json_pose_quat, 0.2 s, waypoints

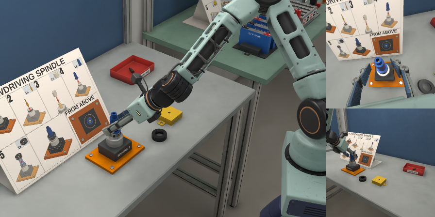R 616 -41 130, 69 -16 -71, -24 -97 -1, 70. Camera 259 983 977, 16 -79 -59, -97 -22 3
{"arm": {"position": [0.616, -0.041, 0.130], "rotation": [0.041, 0.917, -0.113, 0.379], "gripper": 0.070}}

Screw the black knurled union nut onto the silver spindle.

{"arm": {"position": [0.616, -0.041, 0.131], "gripper": 0.072}}
